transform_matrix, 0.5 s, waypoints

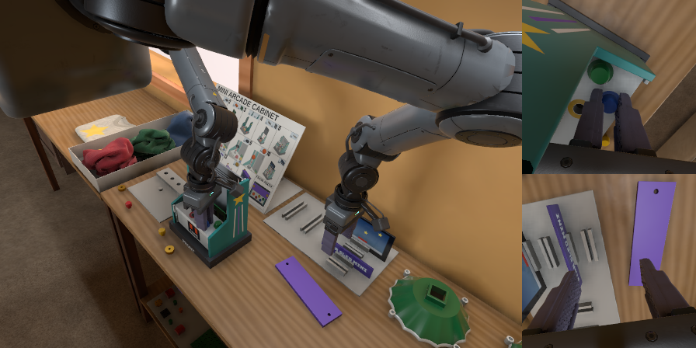R 404 -307 141, 0 0 -100, -100 0 0, 67. L 222 -25 109, 0 0 -100, -95 -33 0, 17. Base. Camera -122 -534 728, 58 55 -60, 71 -70 6
right matrix: -0.005 -1.000 0.004 0.404 -1.000 0.005 0.000 -0.307 0.000 -0.004 -1.000 0.141; gripper: 0.067
left matrix: 0.327 -0.945 0.000 0.222 -0.945 -0.327 0.000 -0.025 0.000 0.000 -1.000 0.109; gripper: 0.017
base: 0.000 0.000 0.000

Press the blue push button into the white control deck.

right matrix: -0.004 -1.000 -0.003 0.403 -1.000 0.004 0.000 -0.309 0.000 0.003 -1.000 0.142
left matrix: 0.328 -0.945 -0.002 0.222 -0.945 -0.328 0.003 -0.025 -0.003 0.001 -1.000 0.109; gripper: 0.000
